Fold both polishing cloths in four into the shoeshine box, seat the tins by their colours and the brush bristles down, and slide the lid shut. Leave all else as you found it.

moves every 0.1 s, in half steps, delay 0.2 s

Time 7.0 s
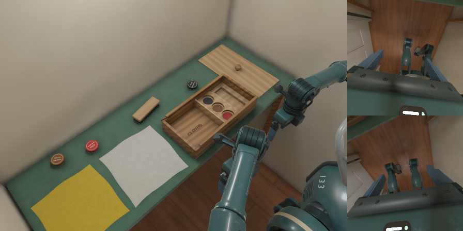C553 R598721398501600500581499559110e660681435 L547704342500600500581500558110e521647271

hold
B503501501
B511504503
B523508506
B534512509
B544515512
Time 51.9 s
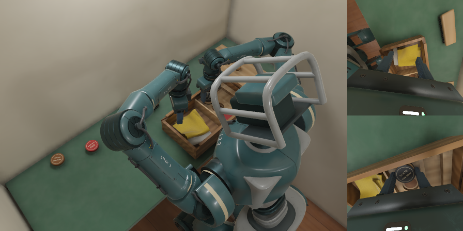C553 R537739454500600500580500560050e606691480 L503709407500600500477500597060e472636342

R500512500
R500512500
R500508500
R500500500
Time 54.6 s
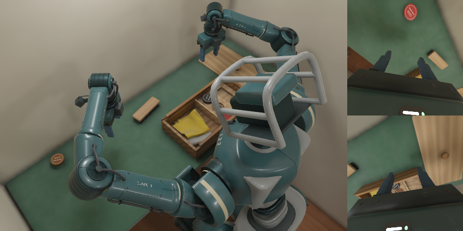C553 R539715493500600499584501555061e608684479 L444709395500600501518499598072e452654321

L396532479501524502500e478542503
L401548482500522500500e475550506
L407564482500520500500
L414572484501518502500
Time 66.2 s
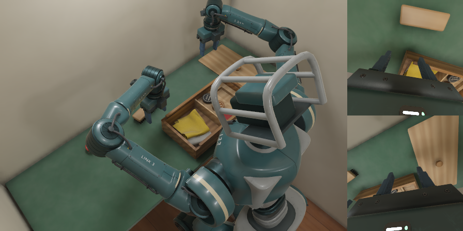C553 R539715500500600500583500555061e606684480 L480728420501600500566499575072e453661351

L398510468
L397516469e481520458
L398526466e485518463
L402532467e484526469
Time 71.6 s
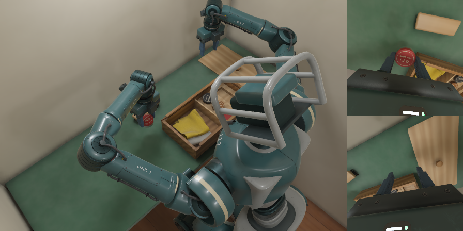C553 R539715500500600500583500555061e606684480 L476724413500600500566500576050e451660342

L607500524e546476561
L606500525e550480562
L607500524502500499500
L608500526
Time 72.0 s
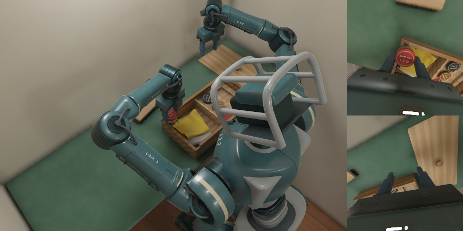C553 R539715500500600500584500555061e606684480 L499724419500600500566500575050e459656355

L606500525
L606500525e570490558
L606498525e575490555
L606500525e578496552
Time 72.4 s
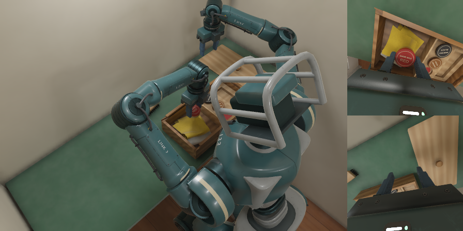C553 R539715500500600500583500555061e606684480 L522724424500600500566500576050e471653369

L607502524e581502549
L605512523
L596526521
L565550516
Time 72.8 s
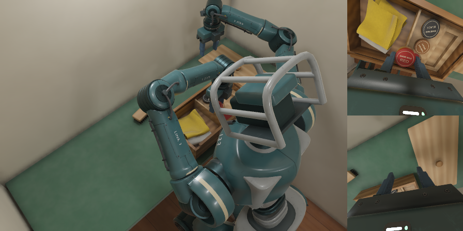C553 R539715500500600500584500555061e606684480 L544724429500600500566500576050e487652380

L530564508
L507550502e498532520
L502524499e489526514
L500508500
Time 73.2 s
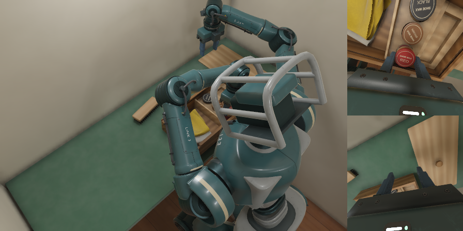C553 R539715500500600500583500555061e606684480 L556735432500600500565500576050e499657388

hold
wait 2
L498502501
L498506499
L498510499
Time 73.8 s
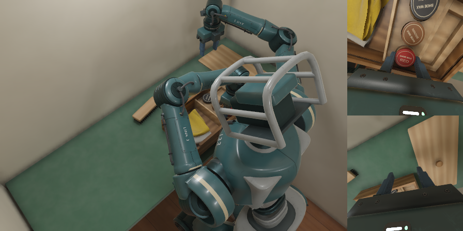C553 R539715500500600500583500555061e606684480 L556737432500600500565500576050e498661390

L499510498
L499512498
L500512500
L500512500
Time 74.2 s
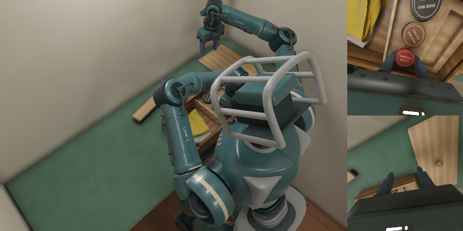C553 R539715500500600500584500555061e606684480 L556738432500600500565500576050e497661390

L500512500
L500500500
hold
hold
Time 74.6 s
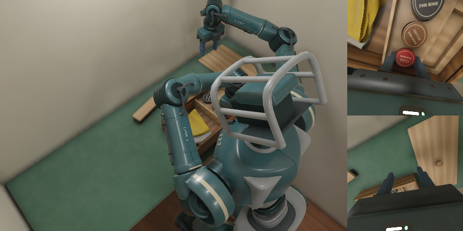C553 R539715500500600500583500555061e606684480 L555740432500600500565500576050e498662391

hold
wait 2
L500500500500500500511
hold
hold
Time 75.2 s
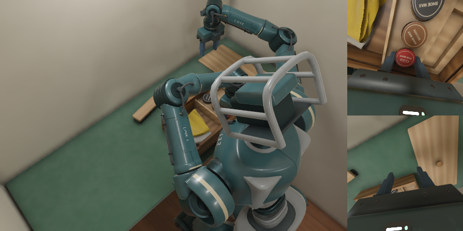C553 R539715500500600500584500555061e606684480 L556740432500600500565500576052e497662391

hold
hold
L500478500500496500500
L500444500500490500500
L500412500500486500500
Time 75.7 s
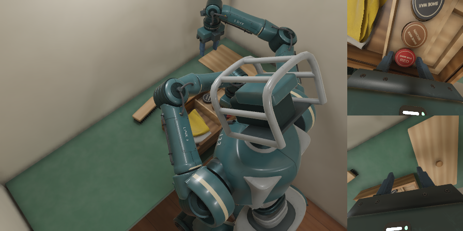C553 R539715500500600500583500555061e606684480 L555740432500600500565500576061e497662391

L498394499500482500500
L478396496500478500500
R500500500500500500505 L451408490500476500500e470456457
R483500486500508500500e491488498 L422434484500476500500
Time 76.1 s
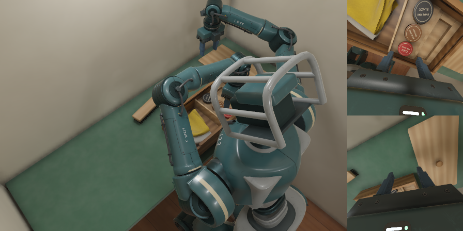C553 R539715500500600500583500555061e606684480 L555721432500600500556500583061e497656387

R459500467500520500500e474476497 L402462479500478500500
R437500450500532500500 L391488477500480500500
R426500441500538500500 L386498476498480501500
R420500436500540500500 L386500476498480501500
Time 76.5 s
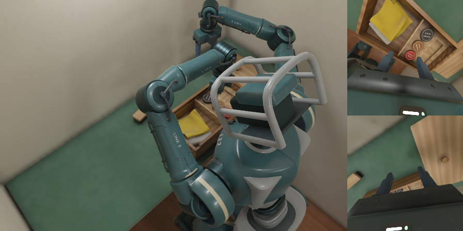C553 R533715495500600500588500547066e604682479 L538709428500600501542499591061e487648377

R418500435498540501500 L386500476500480500500e432502441
R420500434498540501500 L387500478500480500500e440504439
R420502436501542502500 L389500477501480502500e444508440
R420508436501542502500 L387500478499480502500e449514440
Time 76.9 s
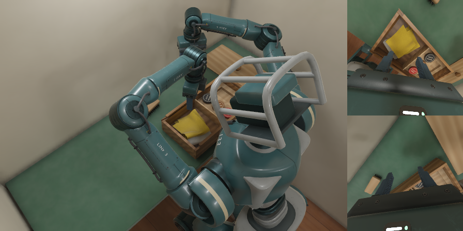C553 R516715482500600500598500519066e590679478 L514709423501600501528499596061e470649364

R421516438498542501500 L386500476498480501500e455516440
R423528440498540501500 L387500478500480500500e460518443
R426538441501538502500 L389498477500482500500e463518446
R429548444501536502500 L389498477498482501500e469520451
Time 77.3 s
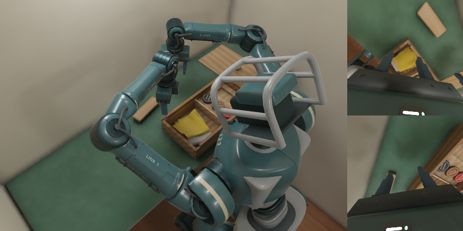C553 R499718468500600500599500488066e574677474 L490709417500600500513500599061e459652351

R432554447501534502500 L389500477499480502500e474520456
R433558449500532500500 L389502477501480502500e477520459
R434556447499534502500 L388500475500480500500e480518462
R436554448499532502500 L386500476500480500500
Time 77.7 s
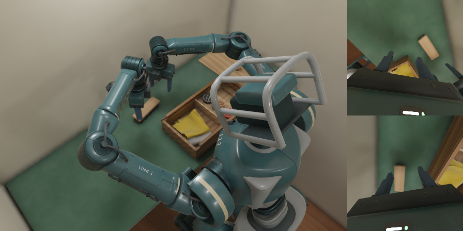C553 R485728456500600500593500463066e559680468 L466709412500600500499500600061e452656340

R442550455501530502500 L387500478501480502500
R457538467500522500500 L389500477499480502500
R476520482500512500500 L395500477498482501500
R490506495 L426498485500488500500
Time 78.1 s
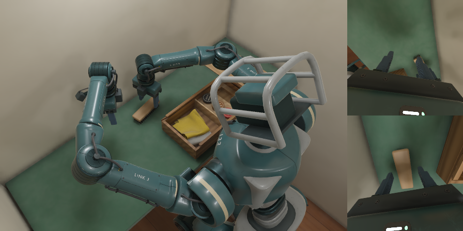C553 R472739446500600500582500443066e546685459 L442709407500600501484499599061e449660333

L467500493501494502500
L493500498
R502500501
hold
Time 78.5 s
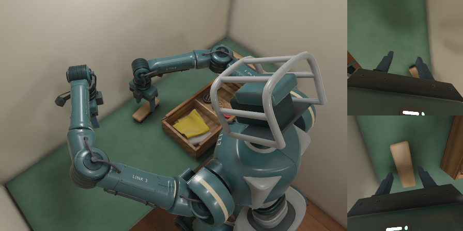C553 R470741444500600500580500440066e543686456 L429709404500600500477500597061e447663332

hold
R500500500500500500495
R500502500
R500508500
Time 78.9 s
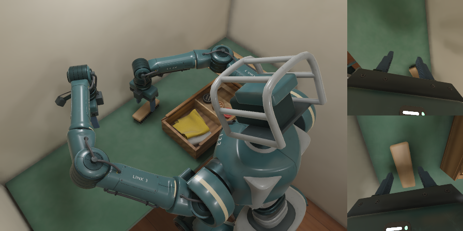C553 R470741444500600500580500440066e543686456 L429709404500600500477500597061e447663332

R500512500
R500512500
R501512502
R501512502
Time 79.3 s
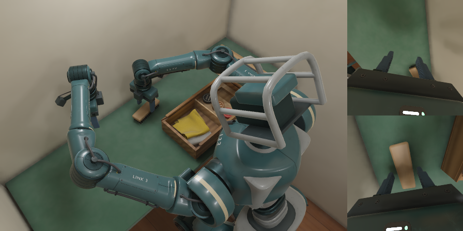C553 R470742444500600500580500440061e543687456 L429709404500600500477500597061e447663332

R500512500
R500512500501502502500
R500512500
R500512500
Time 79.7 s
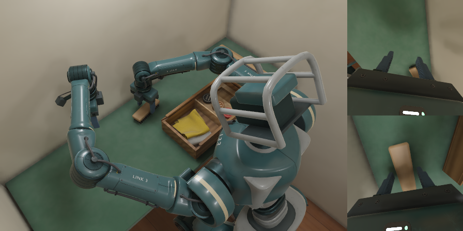C553 R470745444500600500580500440061e543688457 L429709404500600500477500597061e447663332

R500510500
R500510500
R500510500
R500510500
